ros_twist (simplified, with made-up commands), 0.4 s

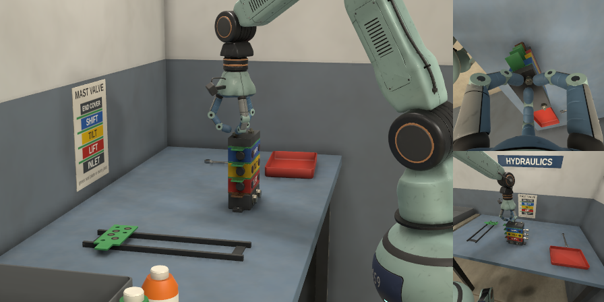R 278 -358 188, 0 0 -100, 20 -98 0, 19, tips 0 -18 132, 15 8 132, -15 9 133. Base. Camera 583 1232 505, -17 -96 -22, -98 17 0

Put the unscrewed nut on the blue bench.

twist: {linear: {x: 0.000, y: 0.000, z: -0.001}, angular: {x: 0.00, y: 0.00, z: -2.18}}
gripper: {position: 0.019}
thumb: {thumb_x: 0.000, thumb_y: 0.000, thumb_z: 0.000}
index: {index_x: 0.000, index_y: 0.000, index_z: 0.000}
middle: {middle_x: 0.000, middle_y: 0.000, middle_z: 0.000}
cmd_vel: {linear: {x: 0.000, y: 0.000}, angular: {z: 0.000}}
